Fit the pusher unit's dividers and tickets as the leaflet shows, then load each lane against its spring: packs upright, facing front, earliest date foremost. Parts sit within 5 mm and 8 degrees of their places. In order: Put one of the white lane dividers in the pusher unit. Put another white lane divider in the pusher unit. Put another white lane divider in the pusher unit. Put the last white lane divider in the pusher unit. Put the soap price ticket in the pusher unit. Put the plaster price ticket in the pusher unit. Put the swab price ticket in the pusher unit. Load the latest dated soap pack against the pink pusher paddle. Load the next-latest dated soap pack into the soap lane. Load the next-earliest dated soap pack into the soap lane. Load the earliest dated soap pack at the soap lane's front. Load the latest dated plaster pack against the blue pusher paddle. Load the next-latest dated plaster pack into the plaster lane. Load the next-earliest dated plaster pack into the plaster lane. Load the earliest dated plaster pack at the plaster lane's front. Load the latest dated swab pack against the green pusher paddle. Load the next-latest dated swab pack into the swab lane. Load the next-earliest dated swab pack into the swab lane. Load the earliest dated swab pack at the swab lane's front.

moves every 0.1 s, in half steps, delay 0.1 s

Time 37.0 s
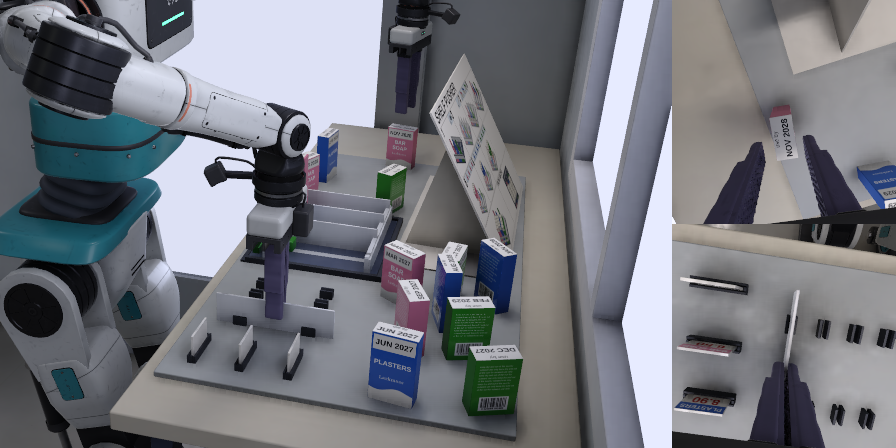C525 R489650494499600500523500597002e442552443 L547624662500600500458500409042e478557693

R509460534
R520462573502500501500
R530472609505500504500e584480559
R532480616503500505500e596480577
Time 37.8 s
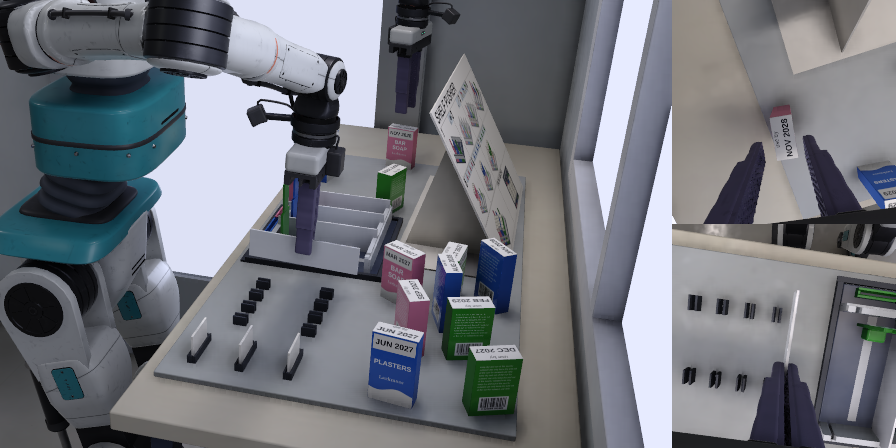C525 R498639527495600501523501597002e468546465 L547624662500600500458500409042e478557693

R518490564
R509494532502500501500
hold
hold
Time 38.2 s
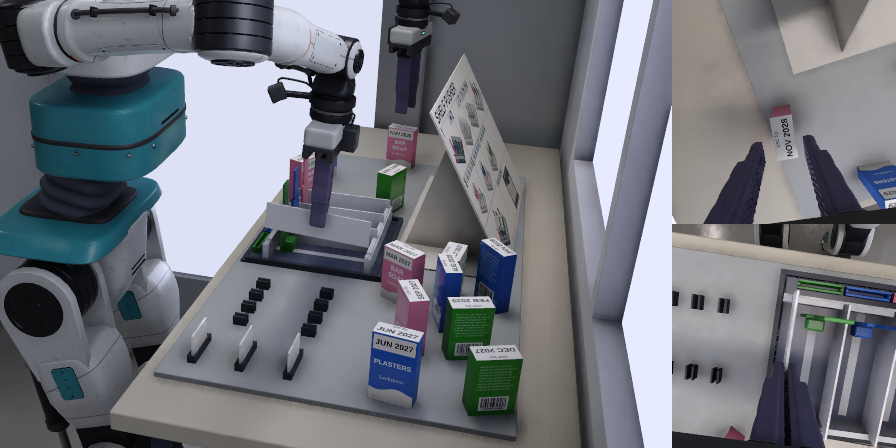C525 R503637542493600501523501597002e476547477 L547624662500600500458500409042e478557693

hold
hold
hold
R500510500
R500522500
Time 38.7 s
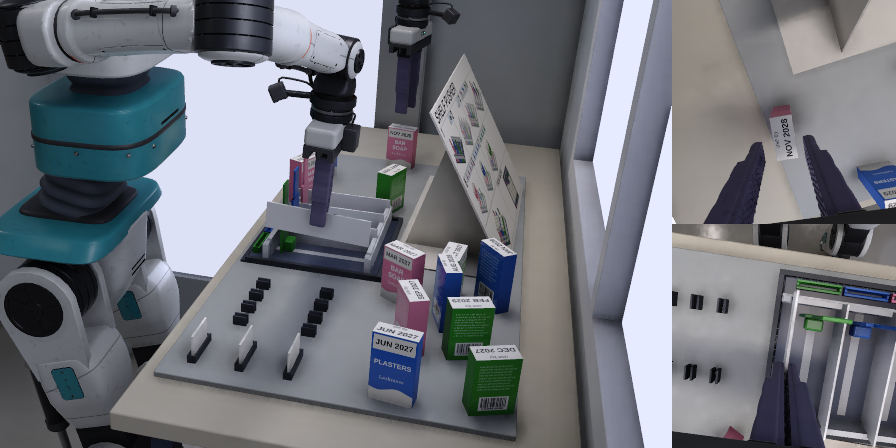C525 R503637542493600501523500597002e476547477 L547624662500600500458500409042e478557693

R500524500e503504505
R502518501
R507510498
R509506498501500498500
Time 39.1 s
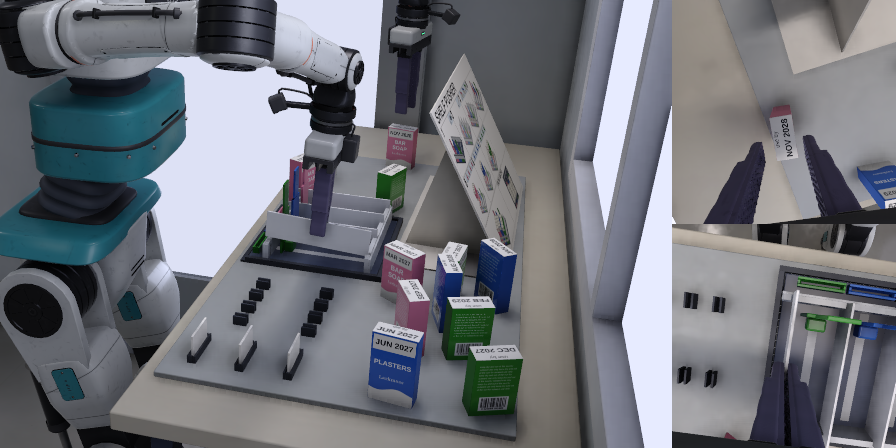C525 R503642542493600501523500597002e477548478 L547624662500600500458500409042e478558693

R505506497499500496500
R502508499498500493500
R502512499498500491500
R500516500500500492500
